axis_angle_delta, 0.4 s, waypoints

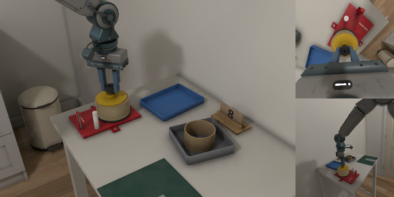R 562 89 960, 0 0 -100, -57 82 0, 30. Base. Camera 160 -698 1457, 48 70 -53, 81 -58 -4

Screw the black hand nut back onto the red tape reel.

position: 0.0 0.0 0.0; rotation: 0.28 0.65 0.71 0.7; gripper: 4.8
base: 0.0 0.0 0.0
